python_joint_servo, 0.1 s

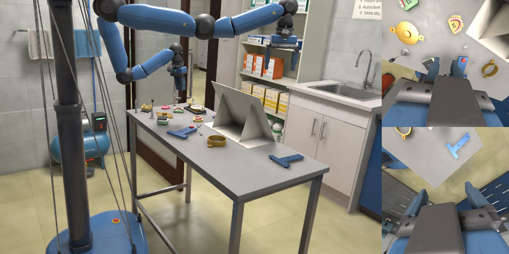R joints 20 75 37 0 -112 -90, 707 -448 452, 0 0 -100, 94 -35 0, 94. L joints 0 9 115 0 -114 32, 494 216 219, 16 -1 -99, 53 -84 9, 30. Torso joints 845. Base. Camera -28 -1563 648, 30 89 -34, 95 -30 4
right.servo_j([0.355, 1.309, 0.646, 0.001, -1.953, -1.568])
right.gripper.move(0.094)
left.servo_j([0.006, 0.153, 2.000, 0.008, -1.989, 0.563])
left.gripper.move(0.030)
torso.move(0.845)
base.move(0.000, 0.000, 0.000)

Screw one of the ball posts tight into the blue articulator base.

right.servo_j([0.355, 1.307, 0.650, 0.001, -1.955, -1.568])
left.servo_j([0.122, 0.050, 2.073, -0.002, -1.991, 0.607])
